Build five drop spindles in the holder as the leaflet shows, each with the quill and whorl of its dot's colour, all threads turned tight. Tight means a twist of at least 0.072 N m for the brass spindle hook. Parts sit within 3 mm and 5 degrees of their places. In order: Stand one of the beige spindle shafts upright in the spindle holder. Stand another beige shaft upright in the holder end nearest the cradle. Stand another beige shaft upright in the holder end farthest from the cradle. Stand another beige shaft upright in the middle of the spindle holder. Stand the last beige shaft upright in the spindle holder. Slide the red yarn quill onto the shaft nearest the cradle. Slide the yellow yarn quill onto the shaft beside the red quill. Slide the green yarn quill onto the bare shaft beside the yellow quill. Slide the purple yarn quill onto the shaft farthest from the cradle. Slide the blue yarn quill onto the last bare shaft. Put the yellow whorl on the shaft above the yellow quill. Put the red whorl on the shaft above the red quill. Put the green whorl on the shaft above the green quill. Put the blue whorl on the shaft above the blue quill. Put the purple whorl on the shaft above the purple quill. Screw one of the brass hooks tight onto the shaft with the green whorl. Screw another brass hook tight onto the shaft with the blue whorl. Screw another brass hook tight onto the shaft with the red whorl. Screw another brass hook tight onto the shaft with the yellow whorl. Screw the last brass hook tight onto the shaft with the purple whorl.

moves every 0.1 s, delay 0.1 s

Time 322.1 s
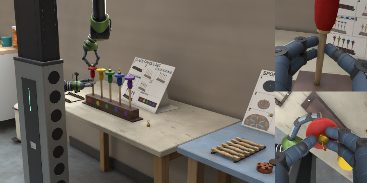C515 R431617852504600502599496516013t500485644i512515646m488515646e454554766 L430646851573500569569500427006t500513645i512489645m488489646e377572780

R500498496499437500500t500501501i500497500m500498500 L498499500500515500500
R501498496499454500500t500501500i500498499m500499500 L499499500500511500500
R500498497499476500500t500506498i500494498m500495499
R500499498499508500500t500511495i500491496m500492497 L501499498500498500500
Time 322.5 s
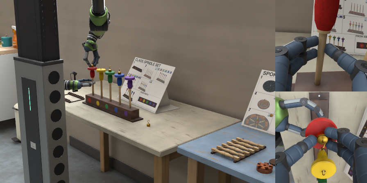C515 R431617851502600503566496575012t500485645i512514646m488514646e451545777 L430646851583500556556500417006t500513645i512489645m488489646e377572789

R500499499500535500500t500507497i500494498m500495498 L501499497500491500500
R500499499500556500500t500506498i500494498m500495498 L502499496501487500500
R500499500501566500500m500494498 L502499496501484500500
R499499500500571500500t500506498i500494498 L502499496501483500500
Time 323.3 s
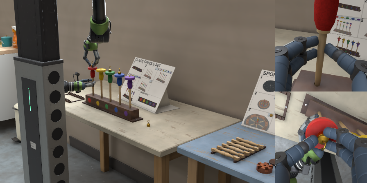C515 R431617852504600498591495458008t500487644i512512646m488512645e454558761 L430646851563500578578500437006t500512645i512489645m488489646e377571776

R501499500501563500500t500507498i500493498m500494498 L501499497500485500500
R500499500501546500500t500502499i500498499m500498499 L501500498500489500500
R499499500501527500500t500499500i500501500m500501500
R500499500501512500500t500498500i500502500m500502500 L500500499
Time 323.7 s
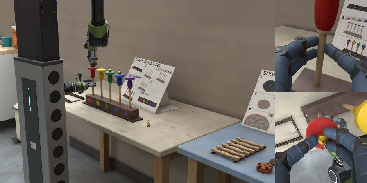C515 R431617852502600496544496410009t500487644i512512646m488512646e452562753 L431646850549500587587500451006t500512645i512489645m488489646e372570772

Ri500502500 L500500498500499500500
hold
hold
hold
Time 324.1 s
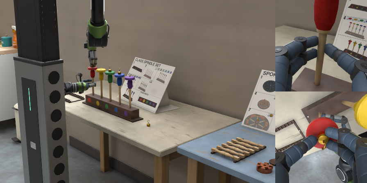C515 R431617853501600497538497407013t500485644i512515646m488515646e452562753 L431646851548500588588500452006t500512645i512489645m488489646e371570772

R499500497500480500500 L499499499500505500500i500509497m500511496
R499500497500460500500i500500499 L499499500501509500500
R499499497500442500500 L499499500501514500500
R499499498500433501500 L499499501500516500500
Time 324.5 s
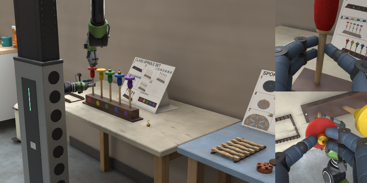C515 R431617852503600497562496422013t500485644i512515646m488515646e452562753 L430646850553500584584500447006t500513645i512489646m488489647e373571772

R499499498500429501500 L498500501500517500500
R499498498500427501500t500501500 L498499501500517500500
R499498497500427501500 L498499500500517500500
R499498497500427501500 L498499500500517500500
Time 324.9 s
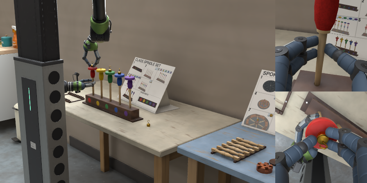C515 R431617852504600500600496494013t500485644i512515645m488514646e454556763 L430646851569500572572500431006t500513645i512489646m488489647e377571778

R500499497500431501500 L498499501500516500500
R500499497500437501500t500501501i500499501m500502501 L498499500500514500500
R500499497499454500500t500497501i500498501 L499499500500510500500
R500498497499476500500
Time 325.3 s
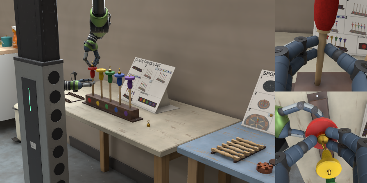C515 R431617851502600503573496568013t500485645i512515646m488515646e452547775 L430646851581500558558500419006t500513645i512489646m488489647e377572788

R500498498500508500500t500502500i500499500m500498500 L501499498500498500500
R500499498500535500500t500508497i500496498m500494498 L501499497500492500500
R500500499500556500500t500513495i500492496m500490496 L502499496500487500500
R500499500500566500500i500493497m500491497 L502499497500485500500
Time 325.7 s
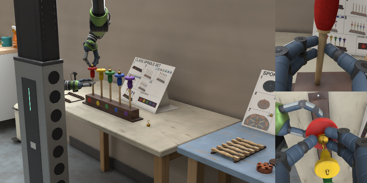C515 R430617851503600502580497559010t500487644i512513646m488514646e452546776 L430646851580500560560500420006t500513645i512489646m488489647e377572788

R499499500500571500500 L502499497500483500500
R499499501501573500500t500510496i500492497m500491497 L501499497500483500500
R499499500501573500500 L501499497500483500500
R500499500501572500500 L501499497500483500500
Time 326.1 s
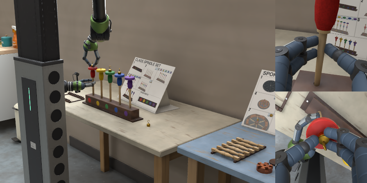C515 R431617852504600499598496479007t500488644i512513645m488513646e454555764 L430646851566500575575500434006t500513645i512489646m488489647e377571778

R501499500501569500500 L501500497500484500500
R501499500501563500500t500507497i500494498m500493497 L501500498500485500500
R500499500502546500500t500502499i500498499m500498499 L501500498500489500500
Rt500499500i500501500m500501500
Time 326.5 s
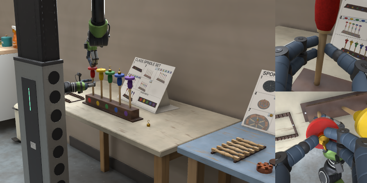C515 R431617852502600496553496415008t500488644i512513645m488513646e453561754 L430646850551500586586500449006t500513645i512489646m488489647e373571772

R499499499501493500500t500498500i500502500m500502500 L500499500501502500500
R499499498500465500500i500502500 L499499500501508500500
R500499497500444500500 L499499501500513500500
R500499497500433500500 L499499501500516500500
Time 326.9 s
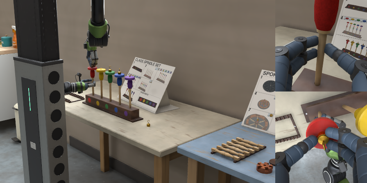C515 R431617852502600497562496422012t500486644i512515646m488515646e452562754 L430646850553500585585500447006t500513645i512489646m488489647e373571772

R499499497500429500500 L498500500500517500500
R499498498500427501500 L498500500500517500500
R499498498500427501500 L498500500500517500500
R499499497500428501500i500499500 L498499501500517500500
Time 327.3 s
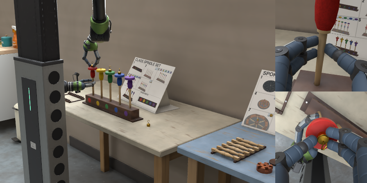C515 R431617851504600500600496494013t500486644i512516646m488515646e454556763 L430646851569500572572500431006t500513645i512489646m488489647e377571778

R500499497500431501500 L498499501500516500500
R500499497499437501500t500501501i500498501m500497500 L498499500500515500500
R500498497499454501500t500497501i500498501 L499499500500511500500
R500498497i500502500m500501500
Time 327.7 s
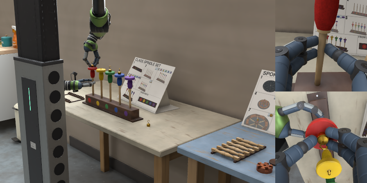C515 R431617851502600503573497568012t500485644i512515646m488514646e452546775 L430646851581500558558500419006t500513645i512489646m488489647e377572787

R500498498500508500500t500503499i500498499m500498499 L501499498500498500500
R500499499500535499500t500509497i500494498m500495498 L502499497500492500500
R500499499500556499500t500513495i500491497m500491497 L502499496500487500500
R500499500501566500500t500510496 L502499497500484500500
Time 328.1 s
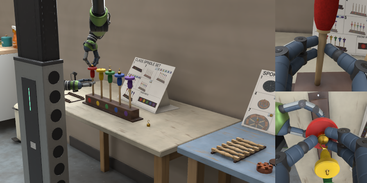C515 R431617851503600502580496559009t500487644i512513646m488513646e452546776 L430646851580500560560500420006t500513645i512489646m488489647e377572788

R499499500501571501500t500510496i500491497m500490497 L502499496500483500500
R499499500501573501500 L501499497500483500500
R499499500500573501500 L501499497500483500500
R500499500500572500500 L501499497500483500500i500509496m500512495
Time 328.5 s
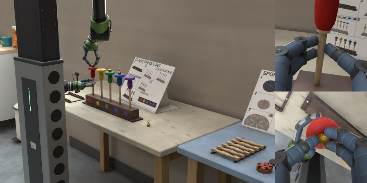C515 R431617852504600499598496479007t500488643i512513646m488512646e454556764 L430646851567500575575500433006t500513645i512489646m488489647e377571778

R501499500501569500500 L501499497500484500500
R501499500501563500500t500507497i500493497m500494497 L501500498500485500500
R500499500502546500500t500502499i500498499m500498499 L501500498500489500500
R500499500501527500500t500499500i500501500m500501500
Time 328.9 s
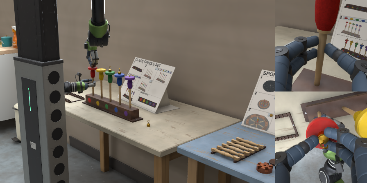C515 R431617852502600496553496415007t500488644i512513646m488512646e453561754 L431646850551500586586500449006t500513645i512489646m488489647e373571772

R500499500501512500500t500498500i500502500m500502500
Ri500502500m500502500 L500499499500499500500
hold
hold
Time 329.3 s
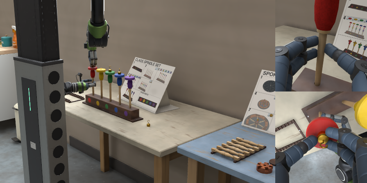C515 R431617853501600497538497407012t500486644i512515646m488514646e452562753 L431646851548501588588500452006t500513645i512489646m488489647e371570772

hold
hold
hold
R499500498500481500500t500498500i500502500m500502500 Lt500483492i500513494m500516492
R499500497500460500500 Lt500480490i500516492m500519490
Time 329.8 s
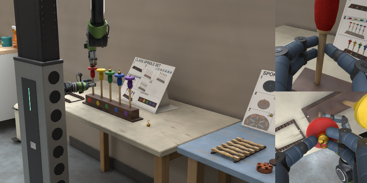C515 R431617852501600497539497408013t500486644i512516646m488515646e452562752 L431646851548501588588500452006t500513645i512489646m488489647e371570772

R499499497500442500500m500503500 Lt500479490i500517492m500520490
R499499497500433500500t500497501i500502500m500503500 Lt500479489
R499499497500429500500t500497501 Lt500478489i500518492m500521490
R499499498500427501500t500497501
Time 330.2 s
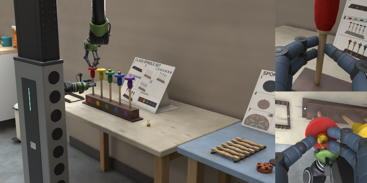C515 R431617852504600498588496452018t500483644i512518646m488518646e453560757 L431646851548501588588500452005t500512644i512489645m488490646e371570772

R499498497500427501500t500497501
R500498497500427501500
R501498497500431501500
R501499497499437501500
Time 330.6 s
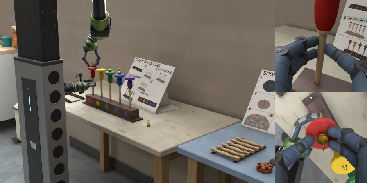C515 R431617851504600502593496537022t500480645i512519646m488519646e453552769 L430646851548501588588500452005t500512644i512489646m488490646e371570771

R500499497499455501500
R499499497499473500500
R500499497500488500500
hold
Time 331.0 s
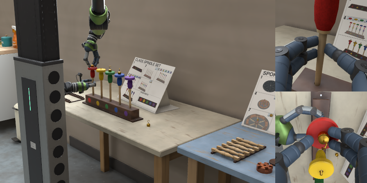C515 R431617851502600502563497578022t500480645i512519646m488519646e451543779 L430646851548501588588500452005t500512644i512489646m488490646e371570771

hold
R500499499
hold
hold
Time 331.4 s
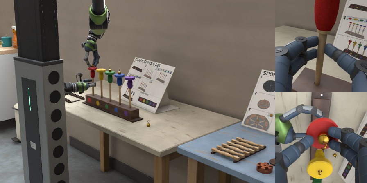C515 R431617851502600503561497579022t500480645i512519646m488519646e451543779 L431646850548501588588500452005t500512644i512489646m488490646e371570771

R500498499t500504500i500497500m500497500
R501498499500501500500i500496500m500496500
R501498499500505500500t500504500
R501499499500510500500t500504500i500496500m500496500
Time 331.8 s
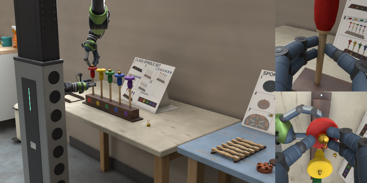C515 R431617851502600502562497579016t500483645i512516646m488516646e451543779 L430646851548501588588500452005t500512644i512489646m488490646e371570771

R500499499500521500500t500504500i500496500m500496500
R499499499500532500500t500504500i500496500m500496500
R499500499500542500500t500499500i500496500m500496500
R499499499500548500500t500505498i500497499m500497499
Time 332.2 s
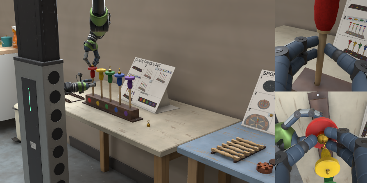C515 R431617851503600502581497559010t500486646i512513646m488513647e452545777 L431646851548501588588500452005t500512644i512489646m488490646e371570771

R499499499501551500500t500511495i500494497m500493497
R499499500501552500500t500516493i500492496m500490495
R500499500501553500500t500514494
R500499500500553500500i500491496m500488495
